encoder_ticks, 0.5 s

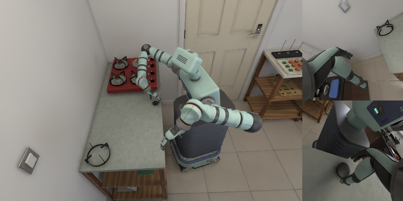R joints 106 76 -103 127 -66 65 76, 340 -159 47, 0 0 -100, -71 70 0, 62, tips 13 2 104, 20 77 105, 6 77 105. L joints 62 134 -19 106 144 -94 59, 400 428 385, 0 0 -100, -97 -25 0, 81, tips 13 10 103, 18 -89 104, 3 -90 105. Torso joints 155. Base. Camera 530 816 1118, -11 -67 -73, -96 26 -9
3251,2918,881,3494,1295,2782,2918,62,13,2,104,20,77,105,6,77,105,2756,3569,1829,3258,3687,982,2720,81,13,10,103,18,-89,104,3,-90,105,155,0,0,2048

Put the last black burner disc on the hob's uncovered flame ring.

3231,2904,873,3485,1284,2763,2918,63,13,1,104,20,77,105,5,77,105,2756,3569,1830,3257,3687,982,2720,81,13,10,103,18,-89,104,3,-90,105,155,0,0,2048
